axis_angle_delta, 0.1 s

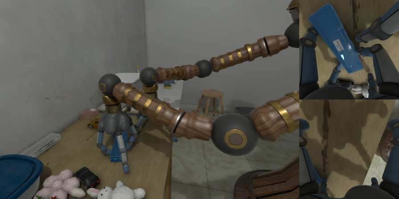R 731 -1 21, -5 -7 -100, -81 58 0, 195, tips 0 -137 159, 137 0 162, 0 137 162, -137 0 162. L 849 174 20, -1 1 -100, -80 -60 0, 54, tips 0 37 178, 120 -1 175, 1 -37 177, -120 0 175. Camera 579 644 433, 24 -91 -35, -97 -24 -4

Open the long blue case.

right position: 0.0 0.0 0.0; thumb: 0.0 0.0 0.0; index: 0.1 0.0 -0.1; middle: 0.0 0.1 -0.1; ring: -0.1 0.0 -0.1
left position: 0.0 0.0 -0.1; rotation: 0.23 0.91 0.34 0.1; gripper: 3.9; thumb: 0.0 -3.7 -2.3; index: -0.3 0.1 0.1; middle: -0.2 4.8 -3.3; ring: 0.2 0.0 0.2
